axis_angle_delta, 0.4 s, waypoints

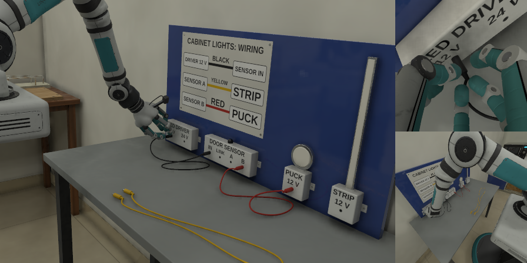R 705 246 871, 71 -6 -71, -70 6 -71, 15, tips 0 -14 144, 29 -10 147, 11 13 146, -9 14 145, -29 -10 146. Base. Camera -113 -912 1301, 62 73 -29, 77 -64 5

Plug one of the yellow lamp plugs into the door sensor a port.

position: -3.4 -0.2 3.4; rotation: 0.49 0.05 -0.87 1.9; gripper: 3.5; thumb: 0.0 -1.1 0.2; index: 0.1 0.0 0.0; middle: 0.4 0.7 0.0; ring: -0.6 0.7 0.1; little: -0.2 0.0 0.0
base: 0.0 0.0 0.0
